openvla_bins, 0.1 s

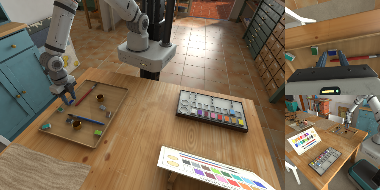R -372 25 747, -1 72 69, 40 -63 67, 38. Camera 574, 1 -72 -70

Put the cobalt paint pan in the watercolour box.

128 129 129 128 128 128 89
